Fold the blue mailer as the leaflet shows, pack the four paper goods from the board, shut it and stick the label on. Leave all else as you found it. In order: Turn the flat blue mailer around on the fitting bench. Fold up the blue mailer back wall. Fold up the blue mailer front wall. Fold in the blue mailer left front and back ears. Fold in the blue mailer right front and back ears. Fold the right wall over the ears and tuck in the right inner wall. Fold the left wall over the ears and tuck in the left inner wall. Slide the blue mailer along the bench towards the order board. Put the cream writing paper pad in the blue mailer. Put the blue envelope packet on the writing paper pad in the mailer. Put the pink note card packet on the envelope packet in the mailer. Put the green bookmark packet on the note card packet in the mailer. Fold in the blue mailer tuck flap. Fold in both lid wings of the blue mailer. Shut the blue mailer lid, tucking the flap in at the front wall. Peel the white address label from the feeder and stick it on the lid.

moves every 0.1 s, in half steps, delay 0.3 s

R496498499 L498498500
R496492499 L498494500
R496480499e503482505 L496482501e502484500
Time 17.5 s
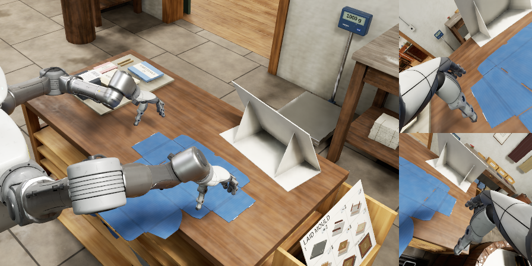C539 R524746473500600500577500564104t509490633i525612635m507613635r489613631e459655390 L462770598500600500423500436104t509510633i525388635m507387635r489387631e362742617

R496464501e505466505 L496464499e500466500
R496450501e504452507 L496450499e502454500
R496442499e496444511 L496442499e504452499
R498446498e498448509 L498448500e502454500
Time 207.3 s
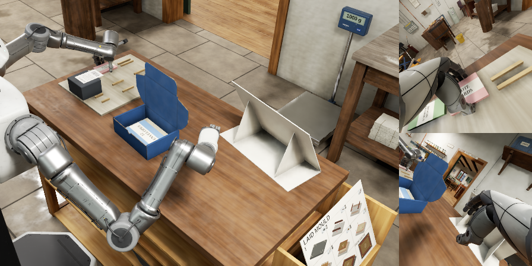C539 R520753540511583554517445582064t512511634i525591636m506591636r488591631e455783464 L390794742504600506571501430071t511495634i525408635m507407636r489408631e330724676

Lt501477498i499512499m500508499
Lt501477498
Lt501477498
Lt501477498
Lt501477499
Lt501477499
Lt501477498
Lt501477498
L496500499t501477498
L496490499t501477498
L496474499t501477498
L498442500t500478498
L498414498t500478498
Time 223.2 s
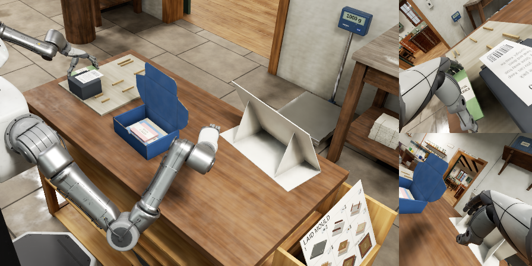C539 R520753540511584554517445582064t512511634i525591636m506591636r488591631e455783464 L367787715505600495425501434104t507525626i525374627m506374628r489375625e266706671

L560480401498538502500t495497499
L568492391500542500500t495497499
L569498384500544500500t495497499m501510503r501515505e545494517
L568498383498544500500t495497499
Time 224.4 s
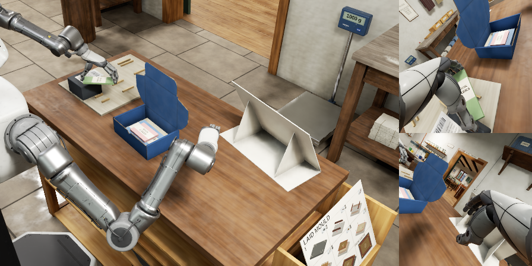C539 R520753540511584554517445582064t512511634i525591636m506591636r488591631e455783464 L400768660501600494400501500104t507525626i525374627m507374629r489375626e289698676

L590498404500540498500t495497499e625504489
L591498404500540498500t495497499r500515505e631508479
L591496404500538498500t495497499i499520506e629516472
L591496404500538498500t495497499e625524464
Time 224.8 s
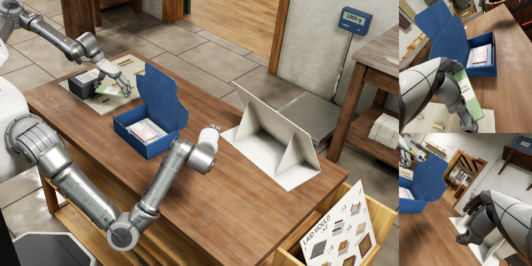C539 R520753540511584554517445582064t512511634i525591636m506591636r488591631e454783464 L418768639498600493404500529104t507525626i525375627m507374629r489375626e313698677

L590496404500538498500t495497499i499519506r500516505e625528454
L586498407500538498500t495497499e619534447
L571498423500532498500t495497499e601528447
L551498444500522498500t495497499i499520506
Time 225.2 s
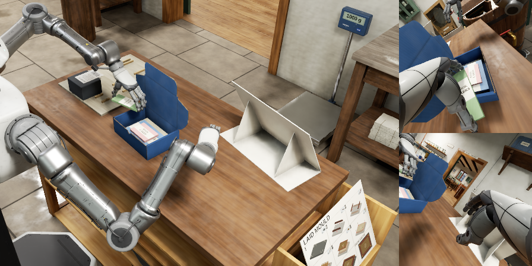C539 R520753540511584554517445582064t512511634i525591636m506591636r488591631e454783464 L437768619496600494417500555104t507525626i525375627m507374629r489375626e339700671

L525496472500512498500t495497499
Lt495497499
Lt495497499i499519506
L496498501t495497499
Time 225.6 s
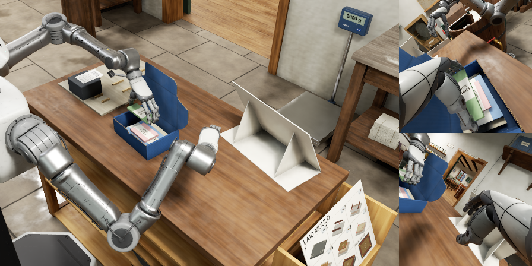C539 R520754540511584554517445582064t512511634i525591636m506591636r488591631e455783464 L453769603495600495432500573104t507525626i525375627m507374629r489375626e360705660

Lt495497499
Lt495497499i499520506
L496508499t495497499
L496524499t495497499i499519506
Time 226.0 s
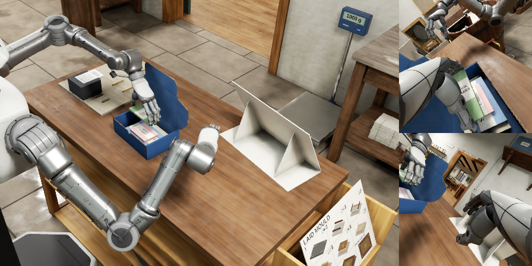C539 R520753540511584554517445582064t512511634i525591636m506591636r488591631e455783464 L454768602495600495433501574104t507525626i525375627m507374629r489375626e361706659

L493548497t495497499
L495568495t495497499
L495576495t495497499i499520506e511542495
L495572497t495497499e507538496
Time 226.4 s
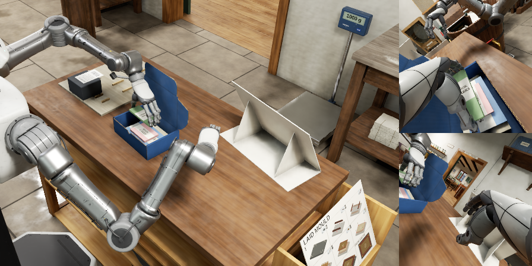C539 R520753540511583554517445582064t512511634i525591636m506591636r488591631e455783464 L454771602495600495433500574104t507525626i525375627m507374629r489375626e362707659

L495552497t495497499
L495532497t495497499i499519506
L494518499t497499501i499509504m500505502r500508503
Lt500501500i500501500m500500501r500500501
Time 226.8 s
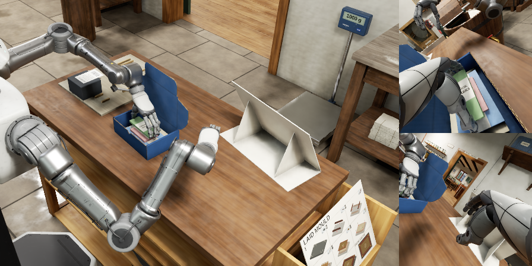C539 R520754540511584554517445582064t512511634i525591636m506591636r488591631e455783464 L454786601495600495433500574104t507525626i525375627m507374629r489375626e363715659

L496504501i500499500m500499500r500499500
Lt500499500i500499499m500499498r500499499
Li500500499m500499498r500500499
Lt500502499i500500499r500499499
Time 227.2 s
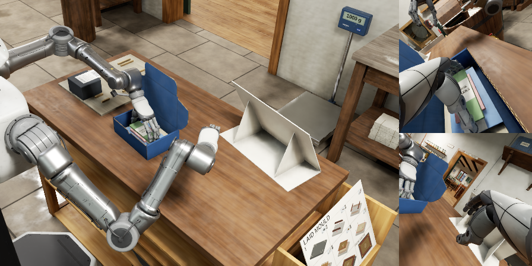C539 R520753540511583554517445582064t512511634i525591636m506591636r488591631e454783464 L453790601495600495433501574104t507527625i525374627m507373629r489374626e363718659

Lt499507496i500496496m500495496r500496496
Lt500508491i500493493m500492492r500492492
Lt500504494i499494495m500494494r500494493
Lt500499498i499498498m500499497
Li500501501m500501500
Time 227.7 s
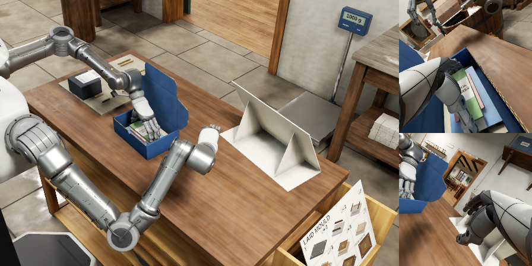C539 R520753540511583554517445582064t512511634i525591636m506591636r488591631e454783464 L453791601495600495433500574104t506531623i525370623m507369625r489370622e363718659

hold
Lr500501500
hold
hold
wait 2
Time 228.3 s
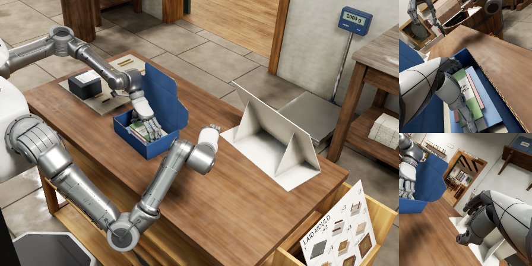C539 R520753540511583554517445582064t512511634i525591636m506591636r488591631e454783464 L453790601495600495433501574104t506532620i525366620m507366620r489366617e363718659

hold
L496498501
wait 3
L496474499
L496448499t500500502i500502501m500501501r500501501
L492418500t500495505i500505504m500505504r500504504e494452501
L486402501t501491506i500508507m500508507r500507506
L469398509t501489506i500510508m500510508r500510508
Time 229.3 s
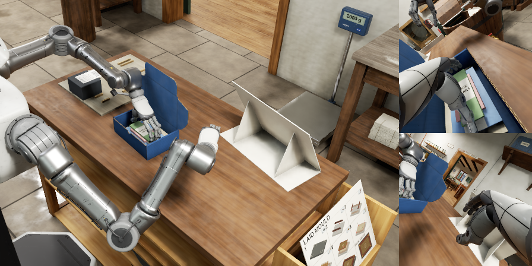C539 R520753540511584554517445582064t512511634i525591636m506591636r488591631e454783464 L453787601495600495433501574104t506532620i525367620m507366620r489366617e363717659

L453408519t501491504i500511508m500511508r500511507
L450426523i500506504m500506504r500505503
L459448519t500497500i500505502m500505503r500505503e465472516
L478472511t499504499i500503501m500502501e483482506
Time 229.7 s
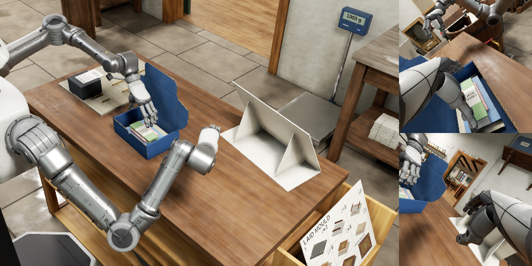C539 R520753540511583554517445582064t512511634i525591636m506591636r488591631e455783464 L449768602496600495433501574104t507521627i525376629m507375629r489375625e359707661

Lt499501500i500505502m500504501
Lt500498500i499500500m500501500
L498498498t501495501i500499499
Lt500497501i500498499
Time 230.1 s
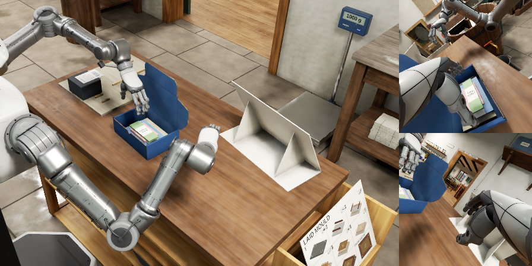C539 R520753540511583554517445582064t512511634i525591636m506591636r488591631e454783464 L443759605496600495433501574104t508519629i525383632m507382632r489382628e351700665

R496488501e501492504 L496490499e502496500
R496476501e501478504 L496476501e502484500
R496462499e501464504 L496462501e502468500
R496450499e505454503 L496452499e502458500
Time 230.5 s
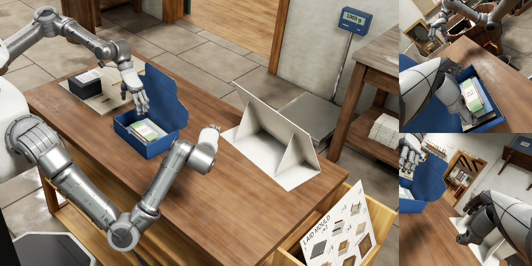C539 R520753540511584554517445582064t512511634i525591636m506591636r488591631e455783464 L443759605495600495433501574104t508515630i525383632m507383632r489382629e351700665

R498442498e507448503 L498444498e503454497
R498444500e507448503 L498444500e504456499
R496450501e503454503 L498452500e504458499
R496456501e501458504 L496458501e504460499
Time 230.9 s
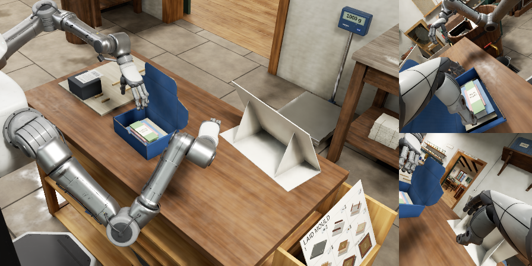C539 R520745540511583554517445582064t512511634i525591636m506591636r488591631e455777464 L443751605495600495433501574104t508515630i525383632m507383632r489382629e350693665

R496454499e502456502 L496456499e502460500
R498456498e502456502 L496456499e502462500
R498454498e503456503 L496454499e504462499
R496456501e501458504 L498456500e504462499
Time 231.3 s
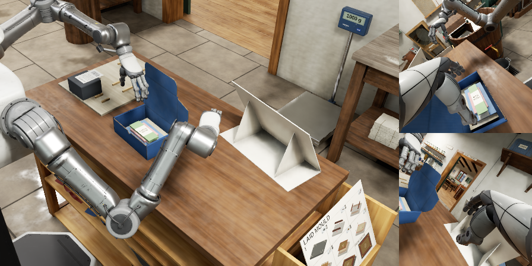C539 R520735540511584554517445582064t512511634i525591636m506591636r488591631e455767464 L443741605495600495433501574104t508515630i525383632m507383632r489382629e351683665

R496458501e501458504 L498458500e504460499
R496466501e497464503 L496468499e504466499
R496480499e497476503 L496480499e504478499
R496492499
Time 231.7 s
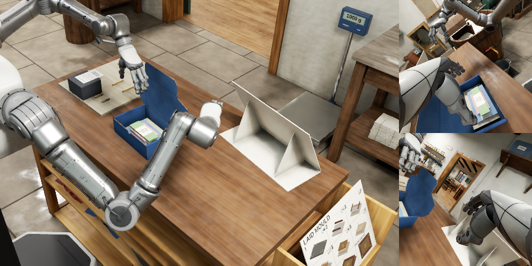C539 R520726540511583554517445582064t512511634i525591636m506591636r488591631e455758464 L443732605495600495433501574104t508515630i525383632m507383632r489382629e350675665

hold
R498496500
hold
hold
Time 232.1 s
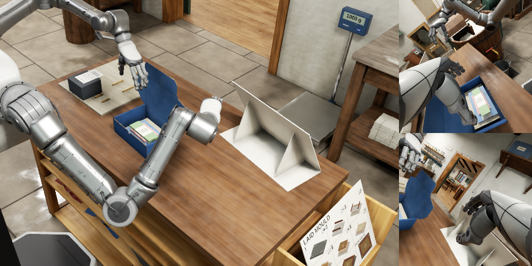C539 R520723540511583554517445582064t512511634i525591636m506591636r488591631e454753464 L443729605495600495433501574104t508515630i525383632m507383632r489382629e351669665

B497496499
B490487495
B480474490
B472463486
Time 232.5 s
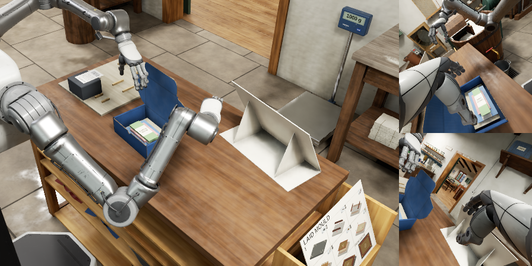C539 R520723540511584554517445582064t512511634i525591636m506591636r488591631e454753464 L443729605495600495433501574104t508515630i525383632m507383632r489382629e351669665

B468457484
B467456483
B470460485
B477470488
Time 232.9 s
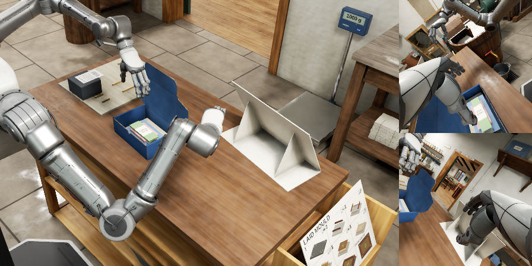C539 R522723521513584553519445581064t512511634i525591636m506591636r488591631e454753449 L447729588495600494435501576104t508515630i525383632m507383632r489382629e356669653

B487483493
hold
hold
hold
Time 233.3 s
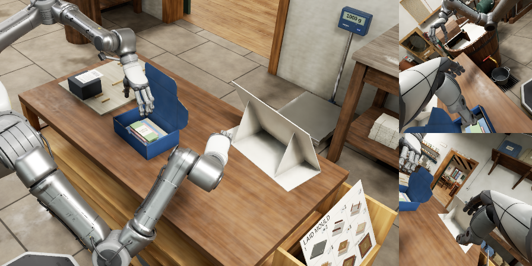C539 R525723493515583553522445580064t512511634i525591636m506591636r488591631e455753425 L453729563495600496438500579104t508515630i525383632m507383632r489382629e364669632

hold
hold
hold
hold
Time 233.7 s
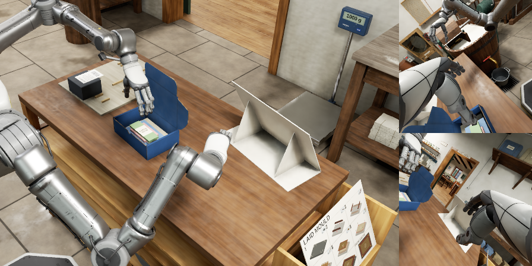C539 R525723495515584553522445581064t512511634i525591636m506591636r488591631e454753422 L453729565495600495438501579104t508515630i525383632m507383632r489382629e365670630

hold
hold
Lt500500501i500501501
R497498497 Lt500498502i500502502m500501501
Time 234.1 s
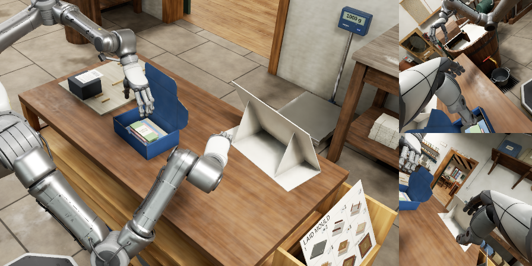C539 R525723493515583553522445580064t512511634i525591636m506591636r488591631e454753422 L453729563495600495438501579104t508515630i525383632m507383632r489382629e365669630

L497498497t500496502i500505503m500503502r500502501
Lt501495502m500504502r500504502
Lm500503502r500504502
hold
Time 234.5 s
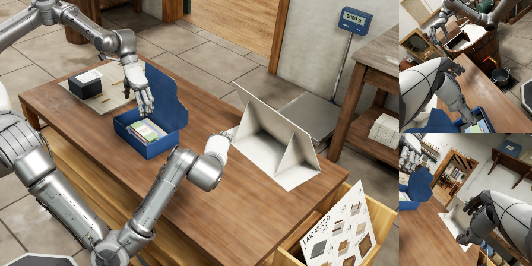C539 R525723493515583553522445580064t512511634i525591636m506591636r488591631e454753422 L453729564495600495438501579104t508515631i525383633m507383633r489382629e365669630

Lr500501501
hold
hold
L496500501500498500500
L497504507498494500500e499516504
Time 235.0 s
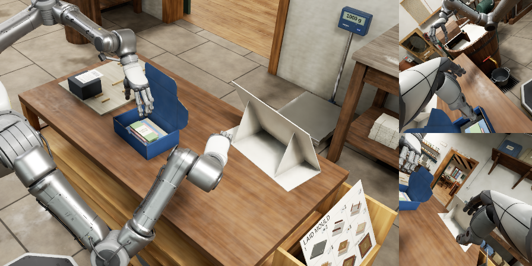C539 R525723493515583553522445580064t512511634i525591636m506591636r488591631e454753422 L453729564495600495438501579104t509510633i525388635m507387635r489387631e365669630

L497510515496488501500e492532512
L497518523494480501500e487546517
L497524531494474501500e482556520
L496530540492466502500e475572524
L496536548488458503500e465584526
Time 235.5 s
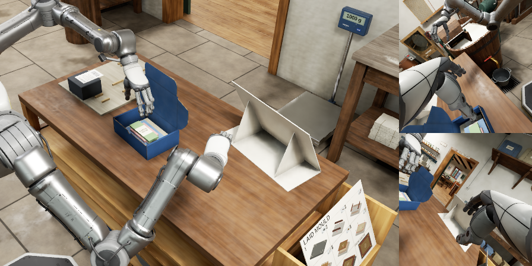C539 R525723493515583553522445580064t512511634i525591636m506591636r488591631e454753422 L453730565494600494435501576104t509510633i525388635m507387635r489387631e364672631

L494540557484452501500
L491540563482444502500
L487540570482438500500e433620521
L480542578479434496500e423654513
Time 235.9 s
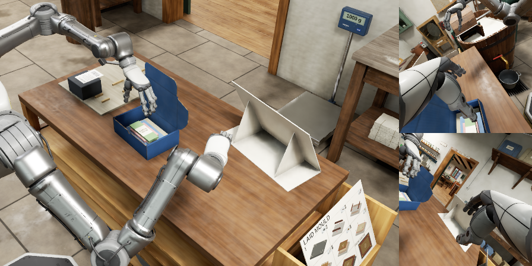C539 R525723493515583553522445580064t512511634i525591636m506591636r488591631e455753422 L453736573495599486419504558104t509510633i525388635m507387635r489387631e358685637

L473546590474428495500e409640506
L464540596474426491500e402612499
L454536596473424490500e394604493
L441530597472422486500e388594484
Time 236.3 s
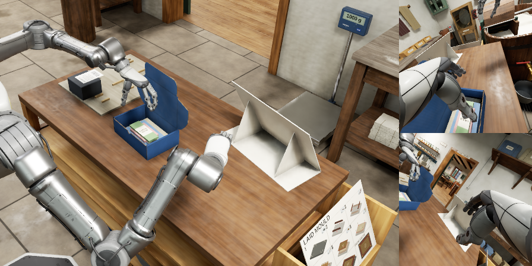C539 R525723493515583553522445580064t512511634i525591636m506591636r488591631e454753422 L452745586503596472402509518104t509510633i525388635m507387635r489387631e344706641

L432526599474424483500e385582478
L421520597475426479500e385574470
L415512588476430477500e388564465
L409506579478436476500e391552461
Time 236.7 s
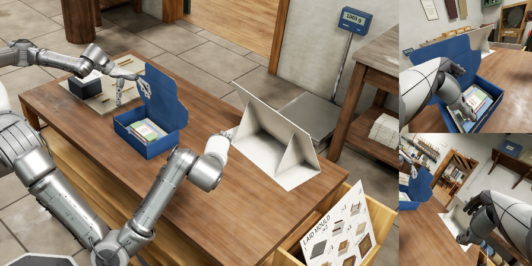C539 R525723493515583553522445580064t512511634i525591636m506591636r488591631e454753422 L444752606529588462408514462104t509510633i525388635m507387635r489387631e321727641

L407498570482442473500e399540459
L409492559486448472500e405530459
L414488548488456474500e416522461
L422486538490464475500e429516465
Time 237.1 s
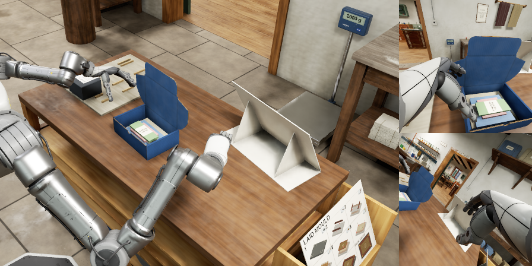C539 R525723493515583553522445580064t512511634i525591636m506591636r488591631e454753422 L429754626559574469441515421104t509510633i525388635m507387635r489387631e297740634

L432486527493470479500e440510468
L445486518496476482500e454506475
L458488513499484486500e467504481
L471492508500490490500e480504486
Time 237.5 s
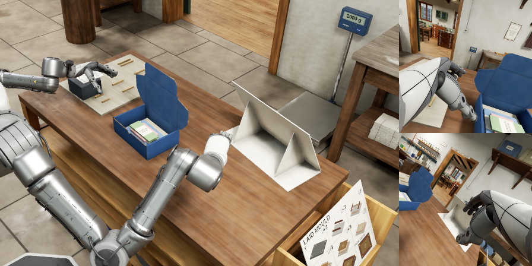C539 R525723493515583553522445580064t512511634i525591636m506591636r488591631e454753422 L412751637579559486472515405104t509510633i525388635m507387635r489387631e279744626

L484494503
L494498499500498498500
hold
hold
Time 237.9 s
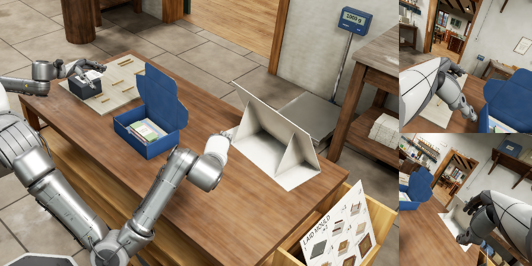C539 R525723493515583553522445580064t512511634i525591636m506591636r488591631e454753422 L403748641586551496486515402104t509510633i525388635m507387635r489387631e270745622

hold
L498498500
hold
L500498500
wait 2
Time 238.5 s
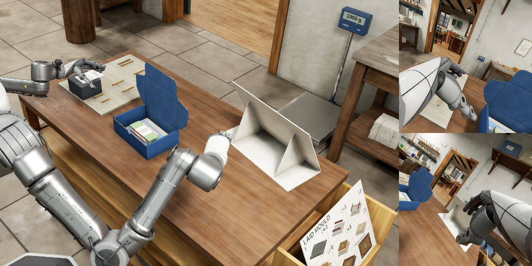C539 R525723493515584553522445580064t512511634i525591636m506591636r488591631e454753422 L403748641587550496487515402104t509510633i525388635m507387635r489387631e270745622

hold
R482500522500502500500t501504500i500497500m500497500r500497500 L498500498
R467502552498506500500t501507500i500494500m500493500r500493500 L500500498t501496501i500501501m500502500r500502500
R447506585496510501500t502510500i500491500m500490500r500490500 L500500498m500501500r500504500
R434508609494512501500t502511500i500490500m500489500r500490500e496530548 L502500500t500490502i500504501m500503500r500506500
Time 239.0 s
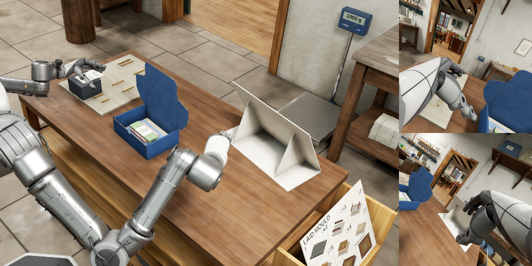C539 R525723493515584553522445580064t512511634i525591636m506591636r488591631e454753422 L403748641587550496487515402104t509510633i525388635m507387635r489387631e270745622

R426510621494512501500t502510500i500489500m500489500r500490500e500534564 L502502500t500499500i500502500m500501500r500501500
R427510623496512501500t501508500i500495500m500494500r500495500e502530575 L502502500t500498500i500505500m500504500r500502500
R426510621497512503500t500502500i500495500m500496500r500496500e504528583 L502502498t500499499i500504500m500505500r500504500
R426510619497512503500t500502500i500496500r500497500e505524595 L503500495i500504500
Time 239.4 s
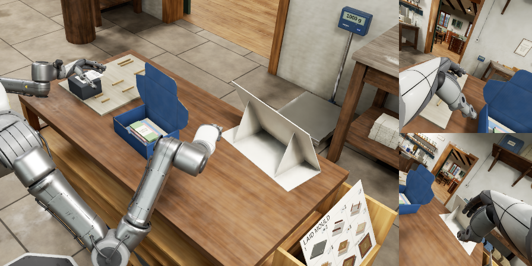C539 R516725509517585549528448580044t514521634i525582636m506580636r488581631e453757428 L404748640587550496487515402099t510505634i525390635m507389635r489391631e271746622

R426508619496512501500t500505499i500495499m500497499e503522606 L503502495t500497500i500504500m500505500r500505500
R428506620494512501500t500501500i500499500m500499500r500499500e503514616 L503500497t501496500i500504500m500505500r500505500
R430498620493514504500t500500501e505502626 L502500498t501496500i500504500m500505500r500505500
R431488616493516504500t500499500e507488634 L502500498t501496500i500504500m500505500r500505500
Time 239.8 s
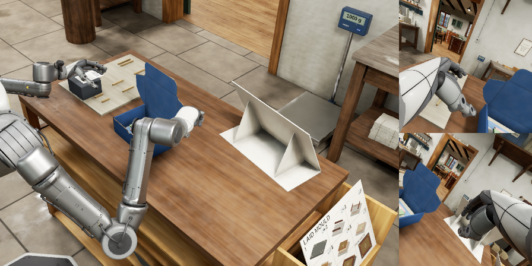C539 R502728534520587545536451579030t515527634i525573636m506573636r488574631e454763444 L405749640587550496487515402091t510502634i525396636m507394635r489395631e272747622

R431472614491520506500 L503500495t501496500i500504500m500505500r500504500
R433460613489522506500 L503500495t501496500i500504500m500505500r500505500
R435450613488522509500 L503500497t501496500i500504500m500505500r500504500
R437444612488524509500 L503500497t501496500i500504500m500505500r500505500
